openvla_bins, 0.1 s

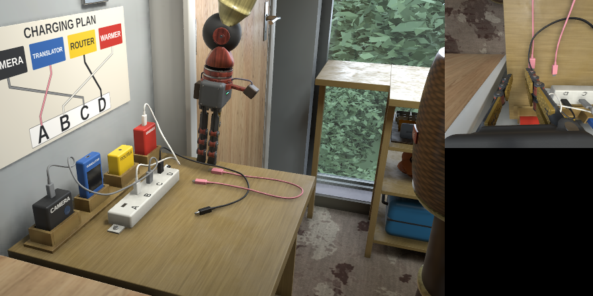R -29 9 1056, -10 90 41, -28 37 -88, 30. Base. Camera 457, 1 -92 -39

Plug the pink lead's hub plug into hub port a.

126 130 123 128 128 128 58 128 128 128
